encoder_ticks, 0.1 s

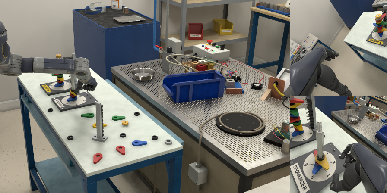R joints 2 59 90 82 -17 -81 -51, 497 -478 79, 21 34 -92, 85 -53 0, 27, tips 16 17 107, 16 76 108, 6 43 72, -9 40 63, -21 40 57. L joints 7 105 -81 89 -112 94 -100, 491 -50 341, 0 0 -100, -100 0 0, 96, tips 15 12 123, 21 -106 124, 4 -106 125, -13 -107 122, -28 -104 102. Torso joints 648. Base. Camera -1335 -691 886, 91 -5 -41, -5 -100 2
2072,2724,3077,2977,1859,1129,1472,27,16,17,107,16,76,108,6,43,72,-9,40,63,-21,40,57,2124,3246,1129,3059,778,3120,913,96,15,12,123,21,-106,124,4,-106,125,-13,-107,122,-28,-104,102,648,0,0,2048

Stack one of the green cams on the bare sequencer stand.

2181,2712,3043,2943,1872,1018,1369,28,16,17,107,16,77,108,6,43,74,-9,40,65,-21,40,58,2124,3247,1130,3058,778,3121,912,96,15,12,123,21,-106,124,4,-106,125,-13,-107,122,-28,-104,102,647,0,0,2048
